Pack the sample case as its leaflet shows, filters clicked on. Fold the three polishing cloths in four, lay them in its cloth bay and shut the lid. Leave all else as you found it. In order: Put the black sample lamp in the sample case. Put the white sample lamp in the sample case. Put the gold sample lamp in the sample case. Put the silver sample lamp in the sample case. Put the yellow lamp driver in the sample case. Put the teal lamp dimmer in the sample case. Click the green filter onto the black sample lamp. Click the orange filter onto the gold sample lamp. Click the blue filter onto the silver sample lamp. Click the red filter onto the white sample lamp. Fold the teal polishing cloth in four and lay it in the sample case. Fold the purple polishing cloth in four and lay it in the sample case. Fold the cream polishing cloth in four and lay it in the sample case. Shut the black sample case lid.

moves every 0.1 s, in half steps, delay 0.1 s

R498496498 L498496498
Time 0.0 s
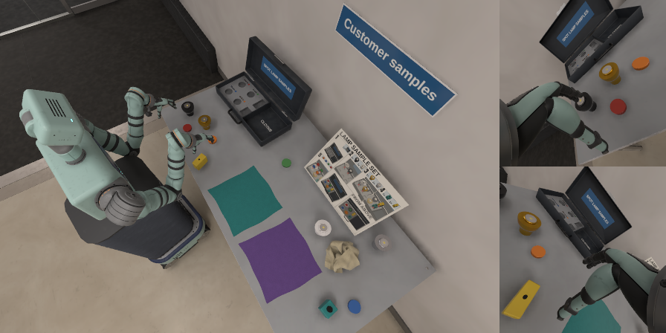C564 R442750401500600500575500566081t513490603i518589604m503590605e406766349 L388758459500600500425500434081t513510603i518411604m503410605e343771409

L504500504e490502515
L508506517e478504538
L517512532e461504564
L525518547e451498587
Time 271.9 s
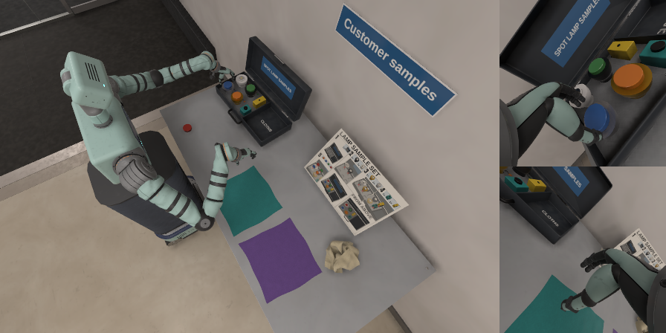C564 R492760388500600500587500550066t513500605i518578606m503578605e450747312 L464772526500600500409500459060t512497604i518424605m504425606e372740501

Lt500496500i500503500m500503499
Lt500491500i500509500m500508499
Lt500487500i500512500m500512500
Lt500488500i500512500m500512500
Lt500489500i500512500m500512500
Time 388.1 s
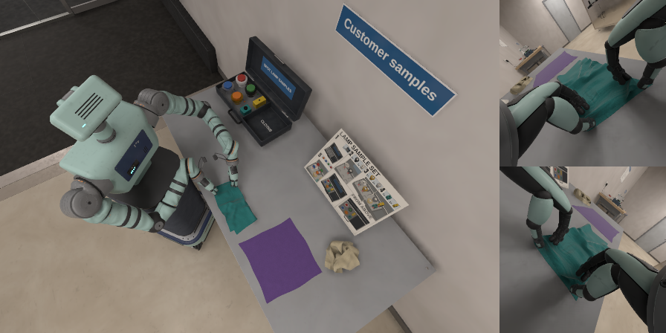C564 R451796365518598510563496422019t513523604i518555605m503555605e392766314 L473796373483598489463504593019t512477605i518445605m504445605e435757462

R498486498t500494500i500506500m500507500e506498501 L498486500t500506500i500494500m500494500
R498486500t500498500i500502500m500502500e504498502 L498486500t500502500i500499500m500498500
R498488500t500493500i500507500m500507500e504498502 L498488500t500507500i500493500m500493500
R498490500t500497500i500502500m500502500e506496499 L498488498t500502500i500499500m500499500
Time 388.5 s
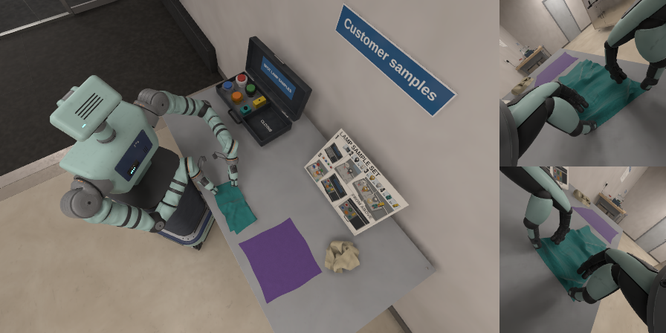C564 R451794365518598510563496422029t512519604i518560605m503560605e393765314 L473794373483598489463504593028t512481604i518440605m504440606e436756463

R498492500t500493500i500507500m500507500e506496499 L498490498t500506500i500494500m500494500
Rt500494500e504498500 Lt500506500i500494500m500494500
hold
R496496498
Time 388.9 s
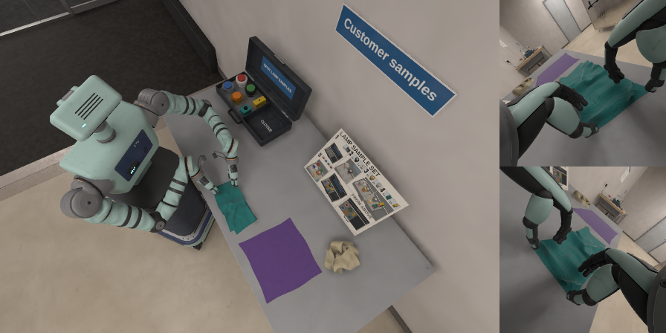C564 R451793365518598510563496422043t512512604i518567605m503567605e394765314 L473792373483598489463504593041t512487605i518434605m504433606e436756463

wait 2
R498498500
hold
Rt500501500 Li500501500m500501500
R500496498
R504498498498500500500 L498498496498502498500t500498500i500502500m500503500
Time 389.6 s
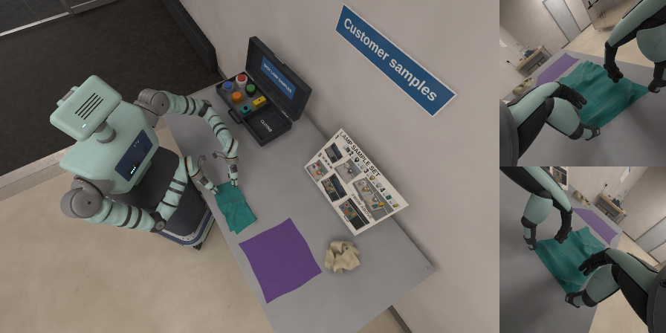C564 R451792365518598510563496422045t512511604i518568605m503568605e394765314 L473792373483598489463504593044t512489605i518432605m504432606e437756463

R506498497498498502500t501505500i500497500m500498500 L501500494498504496500t501495500i500502500m500502500
R508498497498496502500t500502500i500498500 L501502492500504496500t500498500i500502500m500503500
R512500497496496500500t500503500m500499500 L501502492500506496500t500498500i500502500
R512504497496494500500t500507500i500495500m500497500 L501504492499506494500t500493499i500505499m500504499
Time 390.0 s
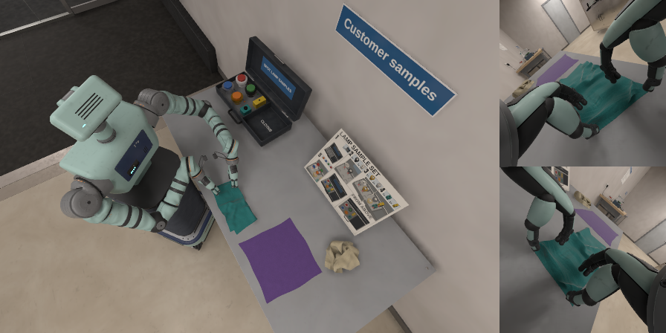C564 R453793364517598508564495423040t513513604i518566605m503567605e396763314 L474793372485598489466505594039t513486605i518434605m504435606e437757461

R508506497496494502500t500503500i500496500m500496500 L500506496499506494500t500500499i500501500m500501500
R504508496494494501500t500505500m500498500 L498508498t500494499i500504499m500503499
R500508498t500499500m500498500 L496506498t500501500i500501500m500501500
R498508500 L496506500t500495500i500503500m500502500
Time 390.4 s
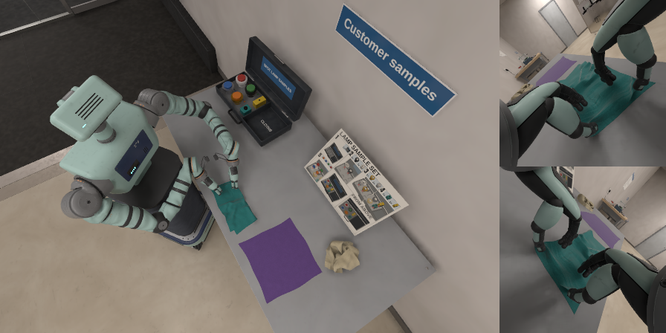C564 R455795364516599505567493427032t513518604i518562605m503564605e398761313 L474795371488599489469507595032t513482604i518438605m504438605e436757461

R498506500 Lt501490498i500506499m500503499
R498502498 L498500500t500502500i500499500m500499500
hold
L498498498i500496501m500498501
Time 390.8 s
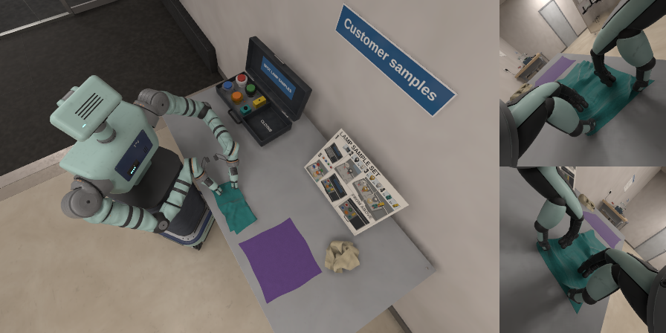C564 R455796364516599505567493427033t513516604i518562605m503563605e398761313 L474796372488599489469507595026t513479603i518440605m504439605e436758461

Lt500503501
hold
hold
hold
R498500500e494504503 L498500500498502498500
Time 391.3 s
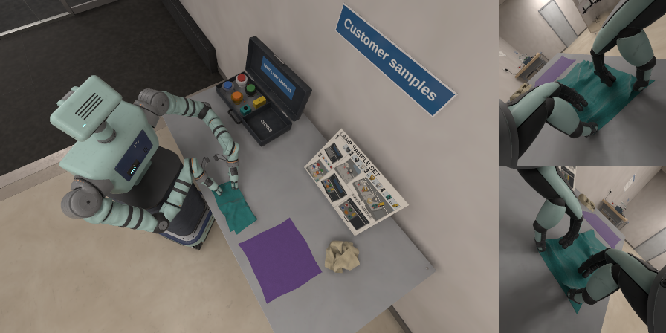C564 R455796364516599505567493427033t513516604i518562605m503563605e398761313 L474796371488599489469507595033t513484604i518438605m504437605e436758460

R496504500498500498500e491506505 L498504502496502498500
Re496504504
hold
L498498498
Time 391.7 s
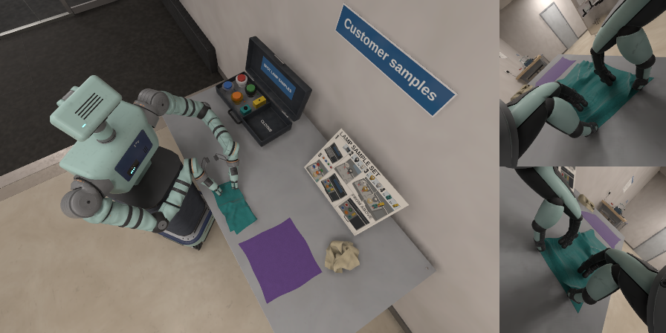C564 R455797364517599504567492427033t513517604i518562605m503563605e397762313 L474797372489598487470509595033t513483604i518438605m504437605e435758461

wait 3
R498500500
R498502500 L498500500
L498502500
Rt499498501
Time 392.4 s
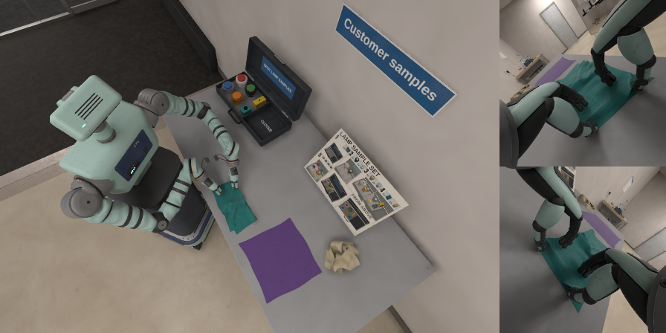C564 R455797364517599504567492427032t513517604i518562605m503563605e397762313 L474797372489599487470509595033t513483604i518438605m504437605e435758461

R500502498
Rt499498500 L498502498t500499500
Rt500506499i500496500m500498500 Lt500493499i500504499m500503499
R500504498t501512497i500492498m500495499 L498502496t501487498i500508499m500505499
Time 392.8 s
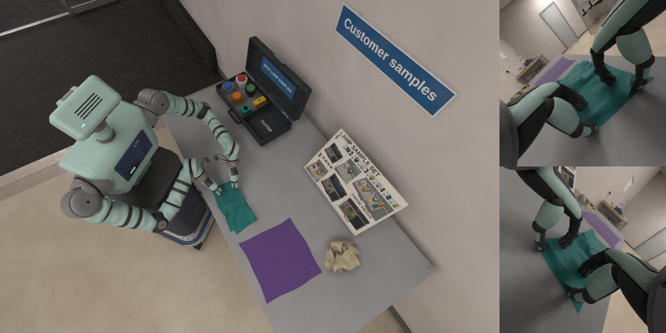C564 R455797364517599504567492427032t513517604i518561605m503562605e397762313 L474797372489599487470509595033t513483604i518438605m504438605e435758461

R500504496498500500500t501517496i499489498m500494499 L498502496498500500500t501482496i500510498m500506498
R501502494m500495499 L499500494i500508498m500505499
R503500494498500498500t501512497i500494499m500496499 L501498494498500498500t501489497i500507498m500505499
R500500496i500495499m500496499 L498498496498500498500t500495499i500504500
